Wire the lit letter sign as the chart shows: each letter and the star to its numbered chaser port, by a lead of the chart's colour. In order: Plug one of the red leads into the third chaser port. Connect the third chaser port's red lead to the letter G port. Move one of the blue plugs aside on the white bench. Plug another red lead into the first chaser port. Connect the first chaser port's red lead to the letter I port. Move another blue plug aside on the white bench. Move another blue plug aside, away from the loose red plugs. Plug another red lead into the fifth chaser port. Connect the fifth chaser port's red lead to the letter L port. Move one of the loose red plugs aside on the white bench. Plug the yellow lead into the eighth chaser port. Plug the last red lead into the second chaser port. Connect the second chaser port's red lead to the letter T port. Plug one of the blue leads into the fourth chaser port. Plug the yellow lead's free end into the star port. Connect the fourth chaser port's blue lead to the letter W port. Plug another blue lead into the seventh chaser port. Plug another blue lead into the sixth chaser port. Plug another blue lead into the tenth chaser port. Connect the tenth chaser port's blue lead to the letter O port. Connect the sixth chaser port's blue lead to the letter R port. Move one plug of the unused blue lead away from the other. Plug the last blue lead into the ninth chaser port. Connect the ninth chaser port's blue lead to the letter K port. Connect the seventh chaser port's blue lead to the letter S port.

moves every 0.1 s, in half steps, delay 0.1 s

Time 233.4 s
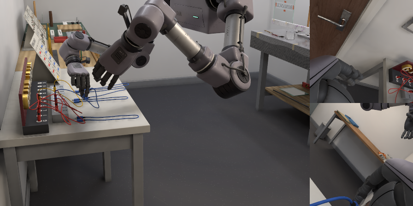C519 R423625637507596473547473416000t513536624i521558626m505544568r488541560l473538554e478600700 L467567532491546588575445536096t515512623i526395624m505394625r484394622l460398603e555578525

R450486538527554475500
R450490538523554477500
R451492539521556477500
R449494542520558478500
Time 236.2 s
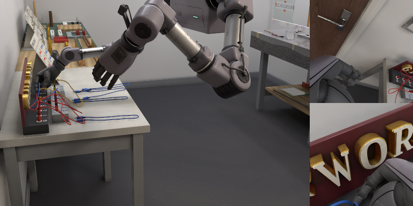C519 R361640694486571431412522541000t511537624i521558626m505545565r488542558l472540553e472590722 L467567532491546588575445536096t515512623i526395624m505394625r484394622l460398603e555578525

Rm500499502r500499502
Rm500499503l500499502
Ri500495499
hold
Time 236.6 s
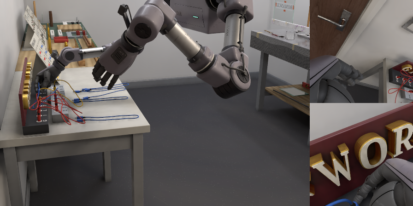C519 R361641694486572432412522541000t513537624i521559625m505544567r488541559l473539554e472590722 L467567532491546588576445536096t515512623i526395624m505394625r484394622l460398603e555578525

hold
hold
hold
hold
R499504503496502495500r500500501
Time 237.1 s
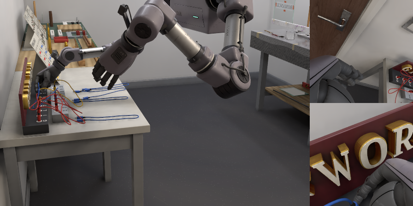C519 R361641694486572432412522541000t513537624i521559626m505544568r488541559l473539554e472590722 L467567532491546588576445536096t515512623i526395624m505394625r484394622l460398603e555578525

R499506503495502491500t501505498i500494498
R499506503
R498508501497500499500m500500499r500500499l500500499
R500510500
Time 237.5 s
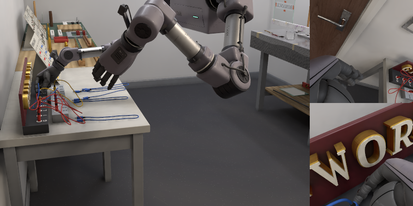C519 R361642694488570430413526541000t512537624i521558626m505544568r488541560l473539554e470589721 L467567532491546588576445536096t515512623i526395624m505394625r484394622l460398603e555578525

R500508500500500500500
R502508499
R502508499
R504512500t502507499
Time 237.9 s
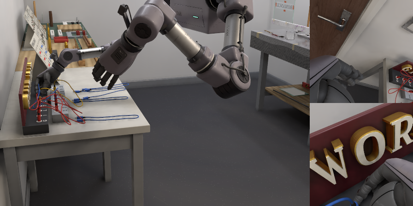C519 R361643694488570430413527541000t512537624i521558626m505544567r488541559l473539554e470589721 L467567532491546588576445536096t515512623i526395624m505394625r484394622l460398603e555578525

R504512500t501508498i499493498m500501499r500501499l500501499
Rt501509497i499492497m500501498r500501498
Rt501509497i499491497m500501498r500501498l500501498
Rt504506499i500493498m500500498
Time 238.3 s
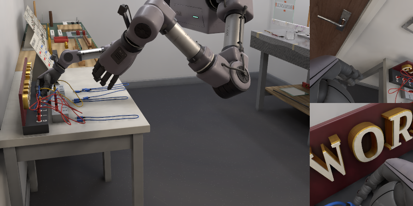C519 R361645694488570430413527541000t512539624i521556625m505544566r488542559l473539553e470589720 L467567532491546588576445536096t515512623i526395624m505394625r484394622l460398603e555578525

Rt504506498i499492497m500500498r500500499
Rt504507498
R501502497t502502500i500498499
Rt502501500m500500501
